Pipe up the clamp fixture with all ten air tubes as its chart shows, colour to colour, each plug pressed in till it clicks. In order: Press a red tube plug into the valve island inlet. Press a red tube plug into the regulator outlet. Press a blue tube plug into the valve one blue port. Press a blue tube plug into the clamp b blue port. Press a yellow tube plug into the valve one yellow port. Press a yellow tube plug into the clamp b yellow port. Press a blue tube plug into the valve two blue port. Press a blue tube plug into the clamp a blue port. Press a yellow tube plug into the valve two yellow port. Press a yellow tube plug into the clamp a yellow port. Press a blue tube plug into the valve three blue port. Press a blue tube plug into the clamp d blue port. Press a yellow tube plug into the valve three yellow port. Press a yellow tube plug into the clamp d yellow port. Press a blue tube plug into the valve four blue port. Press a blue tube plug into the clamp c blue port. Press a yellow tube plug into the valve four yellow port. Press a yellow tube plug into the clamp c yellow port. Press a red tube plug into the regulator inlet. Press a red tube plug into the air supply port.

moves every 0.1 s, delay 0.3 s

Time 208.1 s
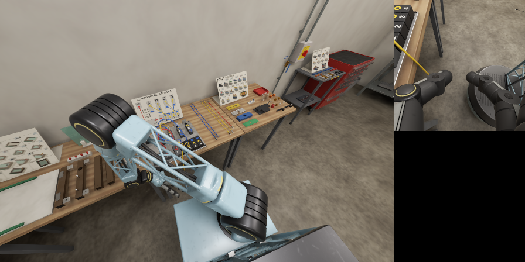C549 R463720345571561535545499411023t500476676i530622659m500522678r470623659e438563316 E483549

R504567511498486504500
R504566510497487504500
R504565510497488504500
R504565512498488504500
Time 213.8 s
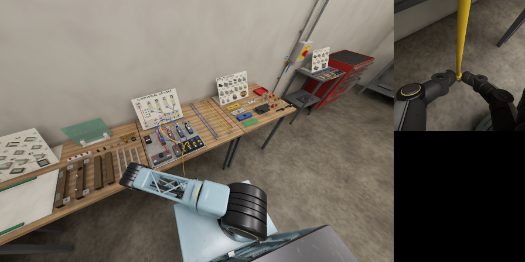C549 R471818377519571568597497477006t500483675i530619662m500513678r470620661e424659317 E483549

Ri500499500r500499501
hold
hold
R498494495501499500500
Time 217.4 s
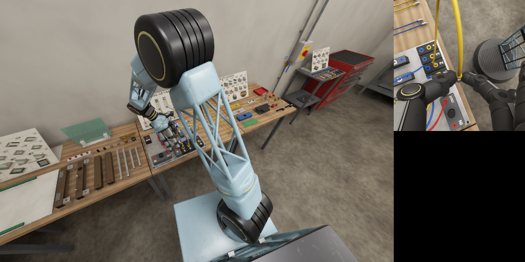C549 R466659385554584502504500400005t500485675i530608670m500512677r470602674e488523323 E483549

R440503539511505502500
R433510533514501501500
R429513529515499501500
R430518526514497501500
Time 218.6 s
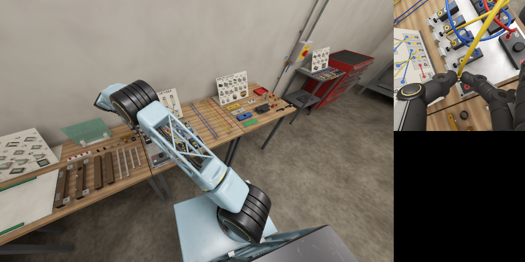C549 R400676427547583530503532405003t500485675i530608670m500511677r470602674e450567340 E483549

R519549515492494487500
R527537519492496488500
R532528519492498491500
R531518519493499494500
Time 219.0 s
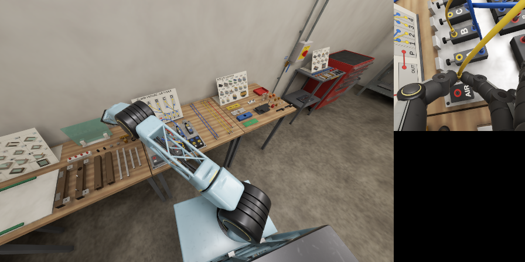C549 R400701431556577532524522405003t500485675i530608670m500511677r470602674e441590345 E483549

R527511517494500496500
R520506513496500497500t500521490m500467481r500506496
R513504508497500498500t500519491m500470484
R507501504t500514494i500499501m500478489r500504497
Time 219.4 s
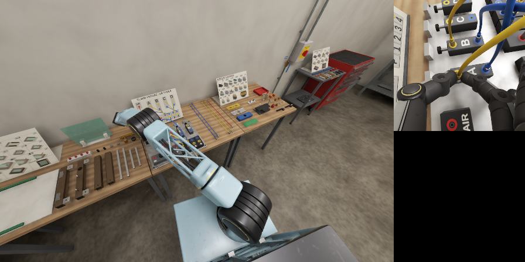C549 R412712439564573524528507404003t500485675i530608670m500511677r470602674e442605353 E483549

Rt500509497i500498501m500485494
R501500500i500499500m500485493r500504497
Rr500506496
Ri500498501m500484493
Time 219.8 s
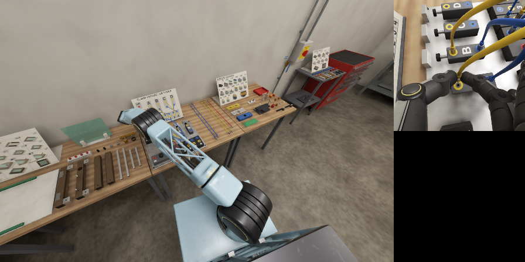C549 R417713442566572522528503404003t500485675i530607671m500511677r470602674e445608357 E483549

R499502500499500500500i500495503
R498505500498500499500
R497510500497500498500
R496514500497500497500
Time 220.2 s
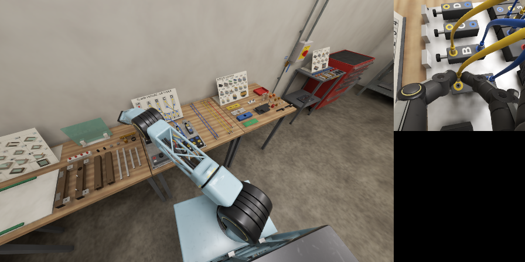C549 R417713442566572522528503404004t500484675i530605672m500511677r470601675e445608357 E483549

R497515499497500498500
R498513499498500499500t500511495m500483492r500507496
R499510500t500510496m500484493
R500510500t500511496
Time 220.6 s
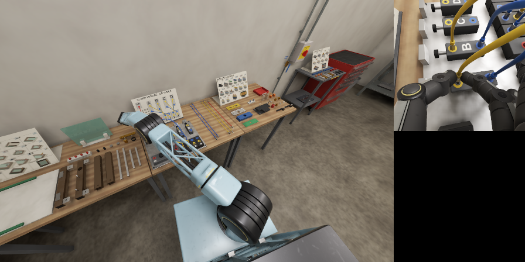C549 R416718442568571518528498404004t500484675i530601674m500511677r470601674e445616358 E483549

R500511500t500513495m500480491
R501512500t500515493m500476488
R502512500t500518492m500472486
R502511500t500520491m500469483
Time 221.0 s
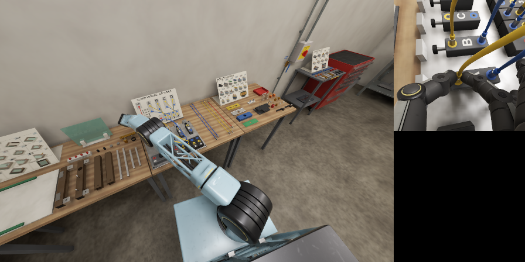C549 R415721442569570518528497404004t500485675i530601674m500512677r470606671e444623358 E483549

Rt500522490m500466481
R502511500t500522489m500466480
hold
hold
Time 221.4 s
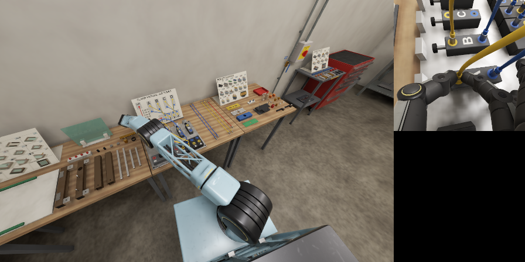C549 R415722442569570518528497404003t500485675i530601674m500512677r470607671e444626359 E483549

R502509500t500521490i500500499m500467482
R502506500t500512494i500508495m500479489r500505496
Rt500499499i500518488m500498498r500510493
Rt500491501i500521485m500509501r500517486
Rt500490502i500514489m500510502r500517487
Rt500491502i500509492m500510502
Rt500495501m500505501r500507493
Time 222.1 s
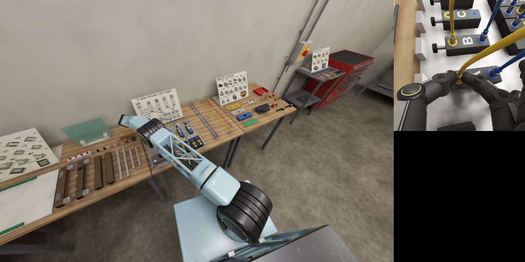C549 R415722442569570518528497404004t500485674i530608669m500512677r470608670e444625358 E483549

Rt500499500i500503498m500501500r500503497
Rr500501499
Rt500501500
R499499499m500499500
